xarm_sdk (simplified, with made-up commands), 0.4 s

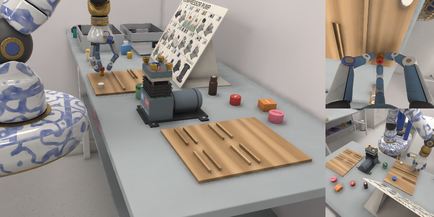R 318 375 44, 1 0 -100, -95 31 -1, 30, tips 0 -23 147, 20 12 147, -20 12 146. Base. Camera 167 -825 406, 28 87 -40, 96 -29 3
arm.set_servo_cartesian([317.6, 375.3, 44.0, -179.5, 0.2, -108.1])
arm.set_gripper_position(180)
arm.move_thumb(0.0, -23.1, 146.6)
arm.move_index(19.7, 11.8, 146.6)
arm.move_middle(-19.9, 11.7, 146.5)
base.move(0.0, 0.0, 0.0)

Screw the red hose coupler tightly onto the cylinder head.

arm.set_servo_cartesian([317.7, 375.5, 43.7, -179.6, 0.2, -108.1])
arm.set_gripper_position(106)
arm.move_thumb(0.0, -15.7, 146.7)
arm.move_index(13.4, 7.5, 146.7)
arm.move_middle(-14.6, 8.0, 146.5)
base.move(0.0, 0.1, 0.0)
